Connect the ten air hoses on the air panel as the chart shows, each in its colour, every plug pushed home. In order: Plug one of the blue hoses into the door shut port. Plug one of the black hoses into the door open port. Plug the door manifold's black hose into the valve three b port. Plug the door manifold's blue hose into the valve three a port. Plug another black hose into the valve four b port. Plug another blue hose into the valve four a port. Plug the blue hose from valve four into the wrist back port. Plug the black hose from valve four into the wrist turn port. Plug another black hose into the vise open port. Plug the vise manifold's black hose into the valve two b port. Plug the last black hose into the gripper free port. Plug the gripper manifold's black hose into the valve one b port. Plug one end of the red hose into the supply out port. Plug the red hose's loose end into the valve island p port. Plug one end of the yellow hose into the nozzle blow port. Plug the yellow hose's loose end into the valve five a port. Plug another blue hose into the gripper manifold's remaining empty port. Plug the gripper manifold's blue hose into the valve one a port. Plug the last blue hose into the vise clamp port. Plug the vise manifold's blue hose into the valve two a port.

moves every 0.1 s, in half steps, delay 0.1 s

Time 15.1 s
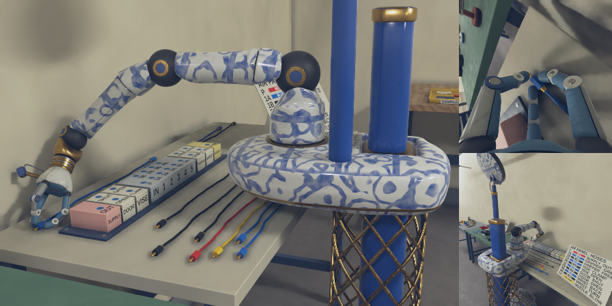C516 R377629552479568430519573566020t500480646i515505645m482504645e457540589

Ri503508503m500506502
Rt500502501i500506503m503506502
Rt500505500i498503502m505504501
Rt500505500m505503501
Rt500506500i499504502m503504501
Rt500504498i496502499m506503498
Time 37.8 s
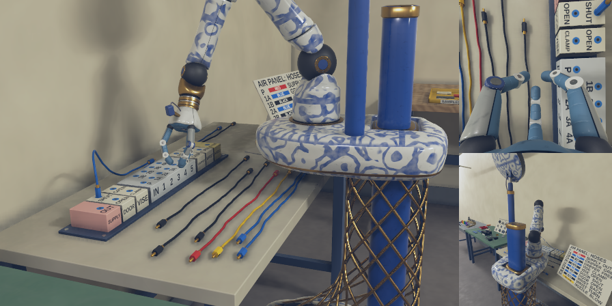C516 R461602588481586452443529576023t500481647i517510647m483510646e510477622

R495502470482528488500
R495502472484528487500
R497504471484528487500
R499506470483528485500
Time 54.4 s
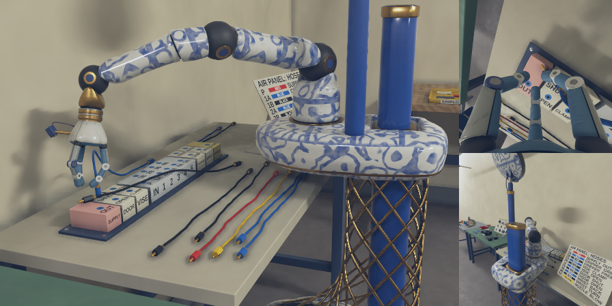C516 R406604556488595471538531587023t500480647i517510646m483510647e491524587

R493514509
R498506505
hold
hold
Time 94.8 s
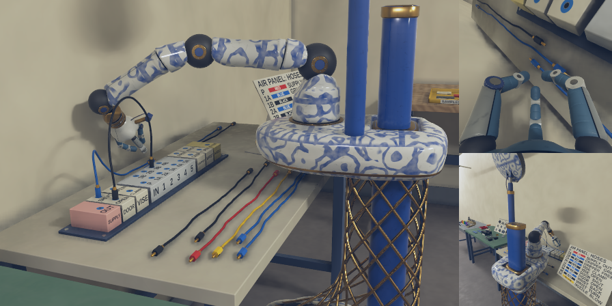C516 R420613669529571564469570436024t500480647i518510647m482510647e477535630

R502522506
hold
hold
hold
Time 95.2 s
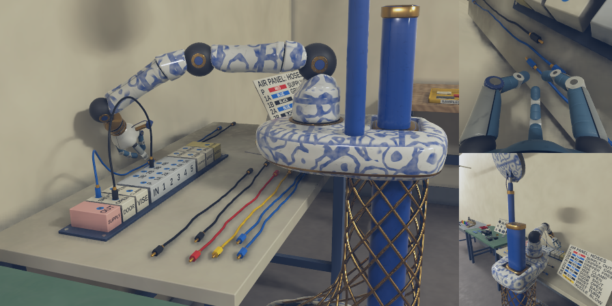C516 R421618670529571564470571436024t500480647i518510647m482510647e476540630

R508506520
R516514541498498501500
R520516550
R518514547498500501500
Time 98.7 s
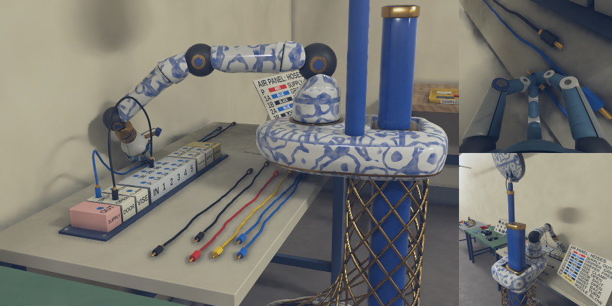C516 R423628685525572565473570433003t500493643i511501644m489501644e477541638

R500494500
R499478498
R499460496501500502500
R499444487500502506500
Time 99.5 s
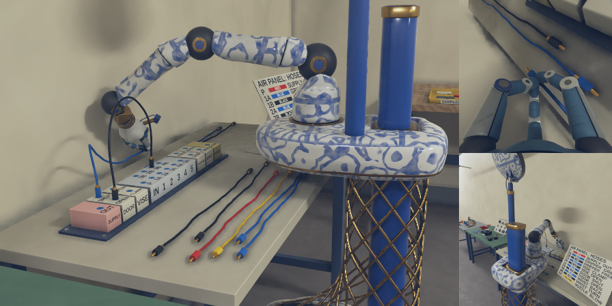C516 R423616682523573565470569434001t500497641i512502645m490503645e478528636

Rt500506496i479492486m521491486
Ri479493486m520491486
Rt500505497i480493487m520492487
hold
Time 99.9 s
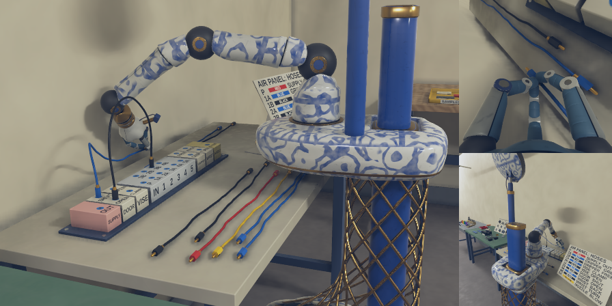C516 R423615682523572565469569434001t500497641i512502645m490503645e478528636

R501494497
R496466478501506508500m519492487
R492436458501510514500
R491418445503512518500
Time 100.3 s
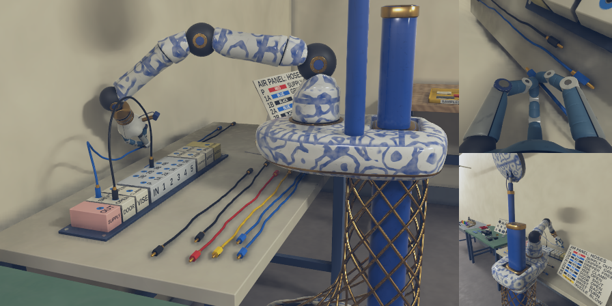C516 R422611679522573565465568435001t500497641i512502645m490503645e478526635

R490416442504512520500
R490418442504512520500
R489418440501514519500
R489418440502516521500e520458479
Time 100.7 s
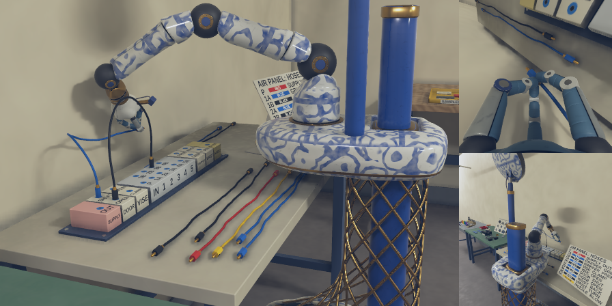C516 R420593666517574565449563441001t500497641i512502645m490503645e482513628

R487422439502516523500
R486428437502516527500
R487430434503520529500
R488432432502522532500
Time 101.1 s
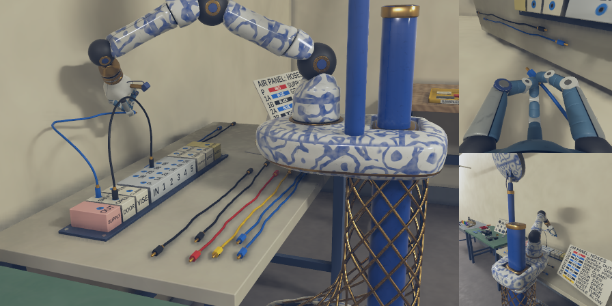C516 R417576652510576564431552449001t500497641i512502645m490503645e487504623

R487436434500520532500
R487432434500520532500
R487434434499522530500
R486436432499522530500
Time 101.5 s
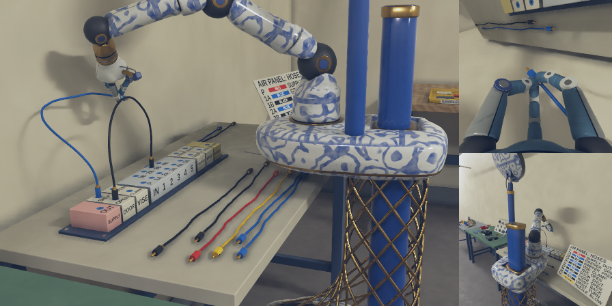C516 R414561637501577563414533461001t500497641i512502645m490503645e491499616

R491440433499520530500
R505446436497520531500
R520456436497522531500
R542472438497520531500
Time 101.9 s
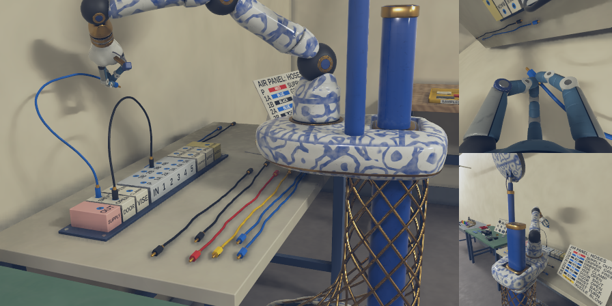C516 R413549623493578562404511476001t500497641i512502645m490503645e494497609

R562486439495520530500
R580492441495520530500
R582496442494520528500
R584500441492520529500
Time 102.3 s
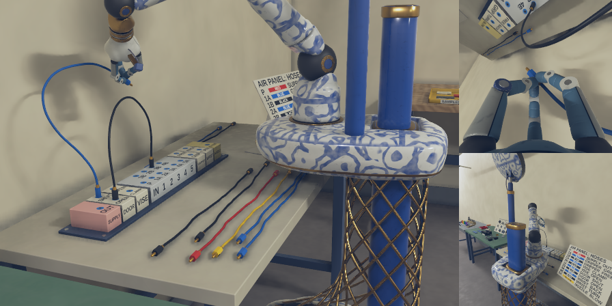C516 R425546611485577562401490489001t500497641i512502645m490503645e508484604

R585502443492520529500
R581504449491522527500
R571512457491522527500t500505497i481494488m519492488
R557528475491520527500
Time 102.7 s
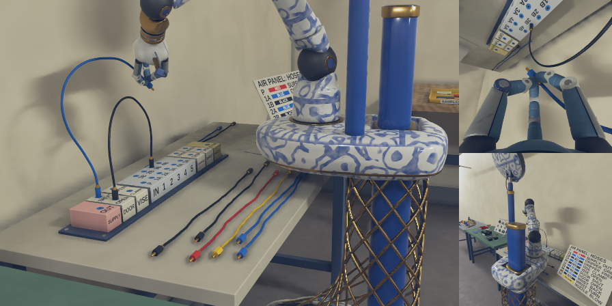C516 R445547598476576560406465506001t500497641i512502645m490503645e523474602

R546544497489520528500
R532560515488522529500
R521568526488522529500
R515574533488520530500
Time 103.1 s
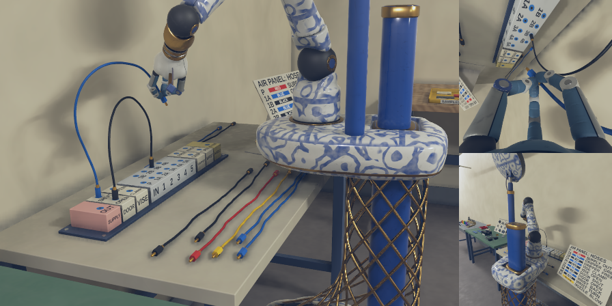C516 R453558598468574559419447523001t500497641i512502645m490503645e530471602

R516576535488520530500
R516576536486520529500
R516576536486518529500
R516576535485516527500
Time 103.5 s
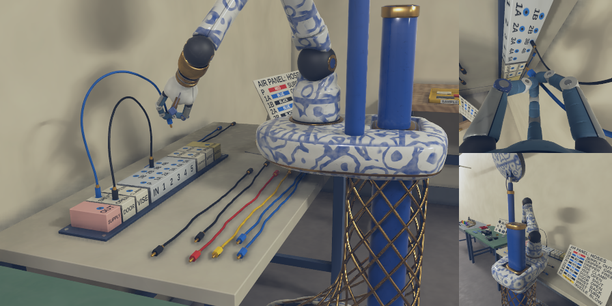C516 R456575605460572558437433540001t500497641i512502645m490503645e530472599

R512576532486516525500
R507576528488512520500m518493488
R501576525492508514500t500504497
R495572521497504508500e465548460
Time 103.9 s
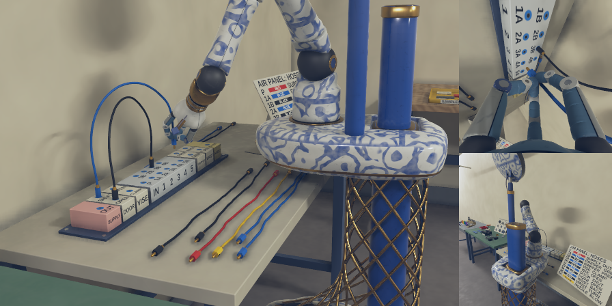C516 R458592612454569556454428552001t500497641i512502645m490503645e527478591

R489566521e463548467
R482554526498500501500t500505497i480493487m519492487
R477540528t500506496i479493486m520492486
R476524527m521491486
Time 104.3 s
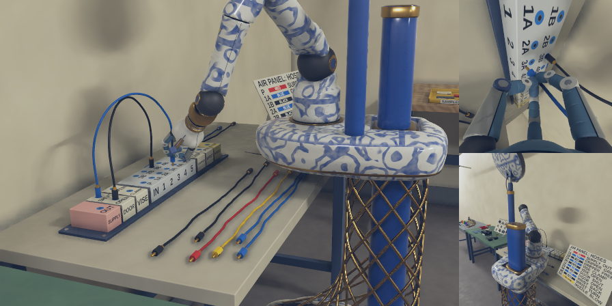C516 R455606617454569556456427553001t500497641i512502645m490502645e519488583

R482510524
R491504514t500507496i478492485m521491485
R495500504m522491485
R498500501t500507496i477491484m522491484
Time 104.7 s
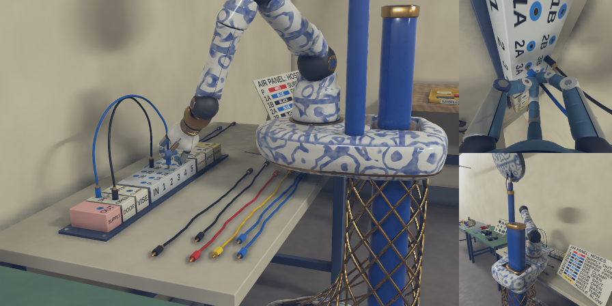C516 R451608621453569556456428553001t500497640i511502645m490502645e516492583

hold
hold
hold
hold
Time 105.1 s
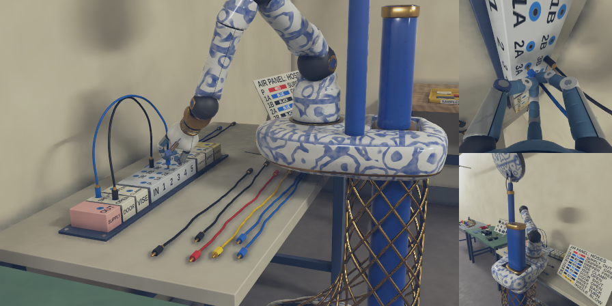C516 R451608621453569555456428553001t500497640i511502645m490503645e515492583

Ri478492485
hold
hold
R496498501492500497500
R492496501487500494500
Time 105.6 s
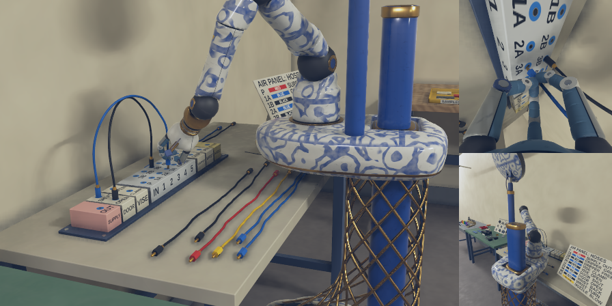C516 R451608621453569555456428553001t500497640i512502645m490503645e515492583

R492496501490500495500
R497500499
R499504498
R500506500
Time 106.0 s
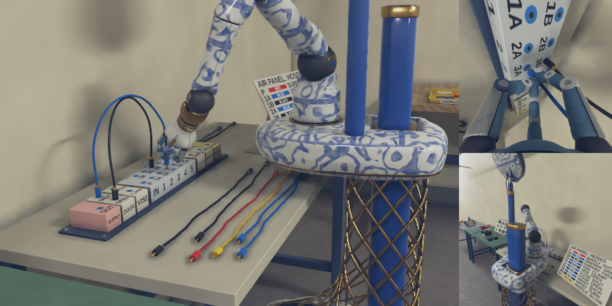C516 R450608621455574551454432558001t500497640i512502645m490503645e514489587

R500508500
R500510500t500506497m521491485
R499510503
R498510505i479491485
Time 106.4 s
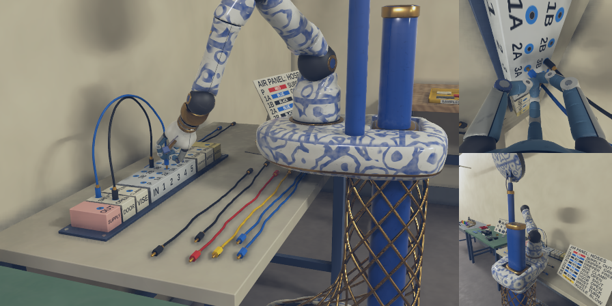C516 R450608621455573551454432557000t500499640i511504645m490504645e514490586

Rt500504498
Rt500503498i480490486m521490486
Rm520490486
hold
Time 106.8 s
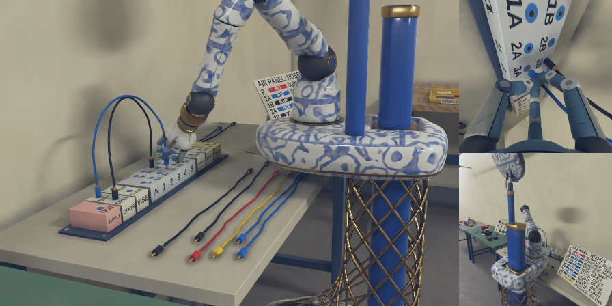C516 R450609622455573551454432557000t500499639i511504645m490505645e514490586

Ri480491487
hold
hold
Ri480490486
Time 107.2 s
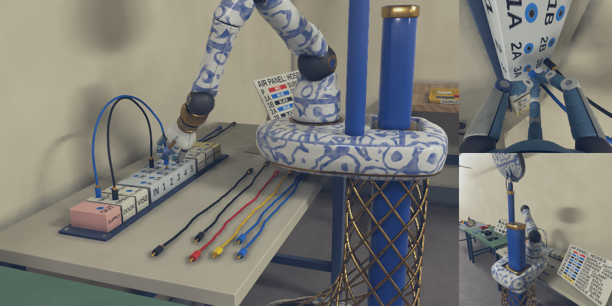C516 R450609622455573551454432557000t500499639i511504645m490505645e514490586

hold
hold
hold
R500498500m521490486
R500490500i479490486
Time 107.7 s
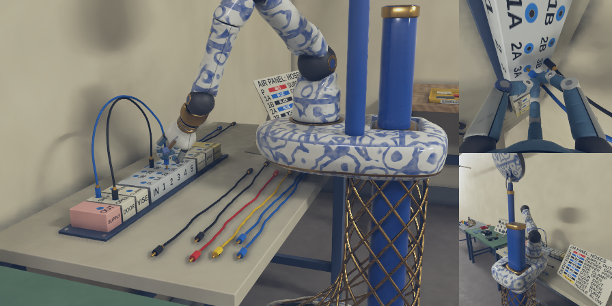C516 R450609622455573551454432557000t500499639i511504645m490504645e514490586

R500490500
R500494500t500505497m521490485
hold
hold
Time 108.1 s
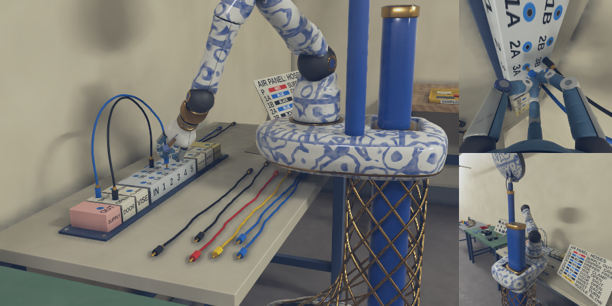C516 R450607622455574551454432558001t500498640i511503645m489503645e514489587

hold
R501500502
R499500503
R499502503
R499504503
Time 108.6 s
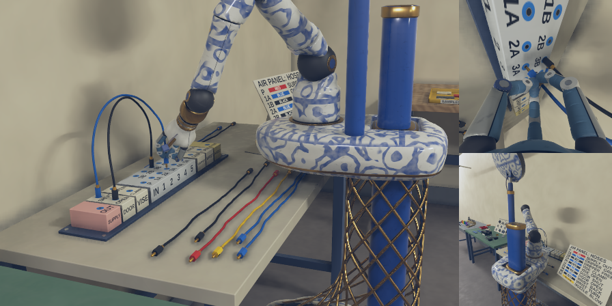C516 R450607622455574551454432558001t500498640i511503645m489503645e514489587

R500506500
R500506500
R500508500
R500508500
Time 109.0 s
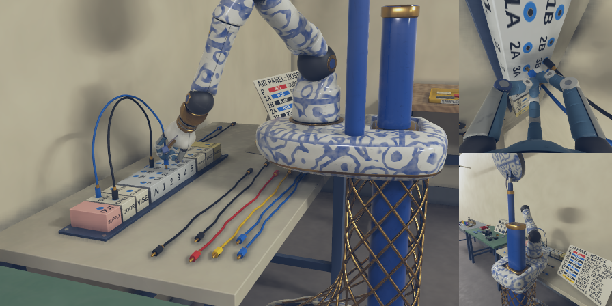C516 R449609622455574551454432558001t500498640i511503645m489503645e514490586

hold
hold
hold
R500504500t500511493i471487477m529486477
R500508500497500499500t500513491i469486474m531485474
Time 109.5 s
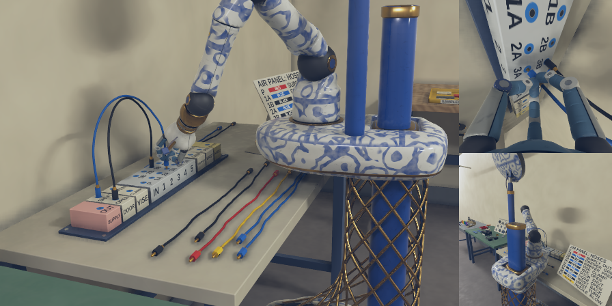C516 R450609622455574551454432557001t500498640i512503645m489503645e513491586

R500510500497500497500
R500510500496500495500m531485473
R502510499494500496500
R500512500494500496500
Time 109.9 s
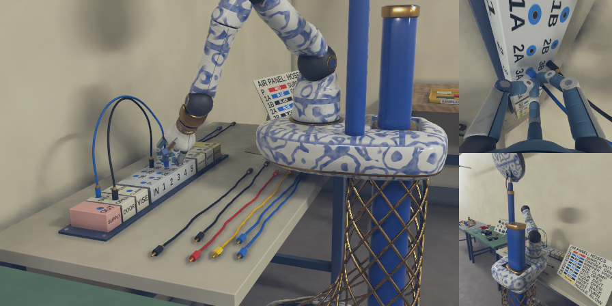C516 R450611622457575549453434559000t500500639i512503645m489504645e513491586

R500514500496500495500
R502516499496500495500
R502516499
R500516500497500497500
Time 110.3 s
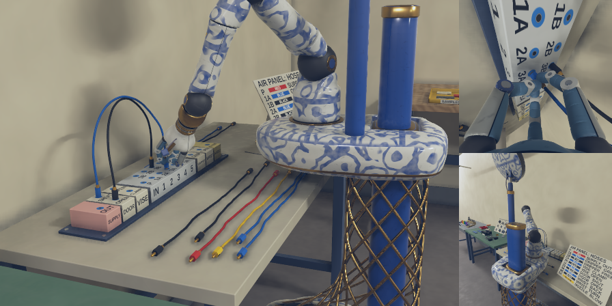C516 R450612622458577547452437561002t500503636i512504645m489505645e511491588

R501516502t500507496
hold
hold
hold
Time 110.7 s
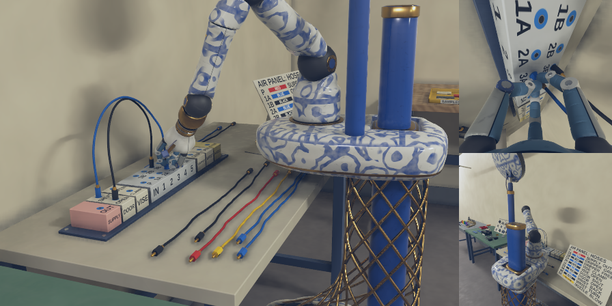C516 R450613622458578547452437561003t500504636i512504645m489505645e511492587

hold
R503510501
hold
R503512501
R503514501
R501516502
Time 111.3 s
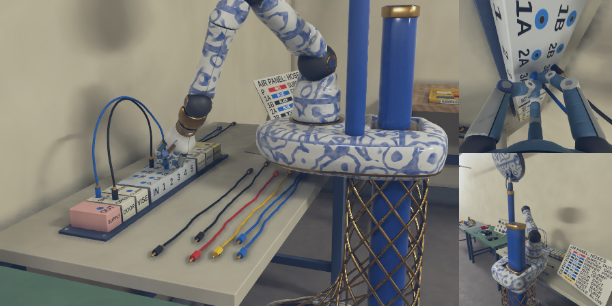C516 R450613622458578547452437561003t500504636i512505646m489505645e511492587

R501516502
hold
hold
hold
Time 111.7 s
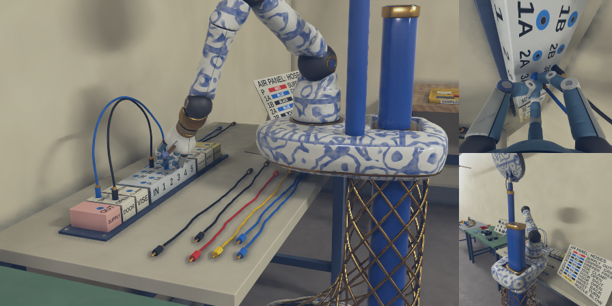C516 R450614622458578547452437561004t500505635i511506646m489506646e511492586

R501506502t500502499i471484476m529483476
R501498502t500492504i483491488m516490488
R503490501t500481509i499501498m500500498
R506482498t500477511i506505501m494505501
R510474492t500479509i506508502m493508502
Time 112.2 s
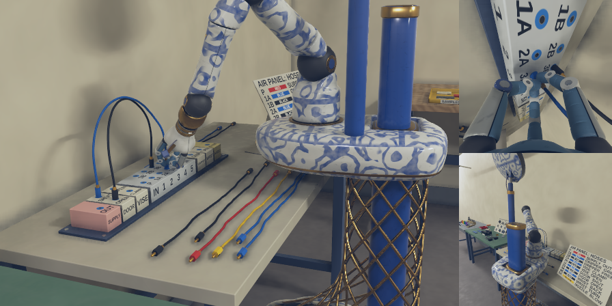C516 R450613622459578547451438561001t500499638i512503645m488503645e511491588

R513472484499500498500t500491503i506507502m493506502
R518472476496500495500i502502501m497502501
R524472473490500491500
R525470475484500487500m501500500
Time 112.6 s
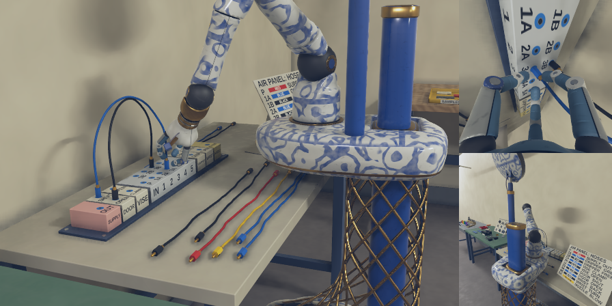C516 R453607618460580545450440562025t500480647i518511647m482510647e515485592

R521468481479502485500
R519466499474504484500
R521464520469506486500
R523464547467510492500
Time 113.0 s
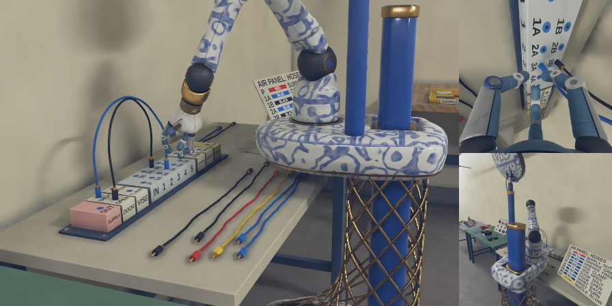C516 R458600614469589534445454570024t500480647i517510647m483510647e518476606

R521464571465514494500
R520464584464518495500
R521466591464518495500
R516472590465518494500
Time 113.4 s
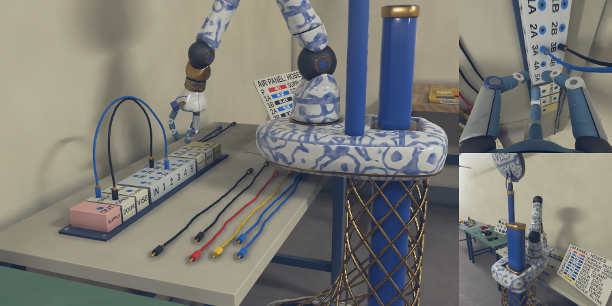C516 R463593627475596513451476584024t500480647i517510647m483510647e526467627

R507480590465518494500e523498586
R494498588464518495500
R481514589465518492500
R473524590467518492500
